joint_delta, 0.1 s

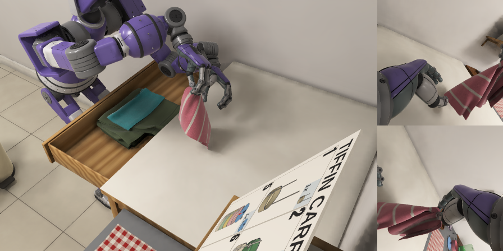R joints 142 18 -90 84 54 -99 45, 640 -97 1077, 14 -54 -83, 99 7 11, 0, tips 17 46 121, 21 60 125, 3 59 124, -13 55 122. L joints 67 12 -10 102 45 -71 55, 626 35 937, 10 -87 -48, -99 -15 7, 42, tips 16 -20 124, 21 -77 125, 4 -79 125, -13 -78 122. Torso joints 327. Base. Camera 1134 -821 1744, -43 59 -68, 83 56 -3

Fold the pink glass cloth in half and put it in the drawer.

R501500500500500500500500t502519490i500484494m501493497r500500500 L483497473506508535571497t500498500i500503500m500503500r500504500 B500500500
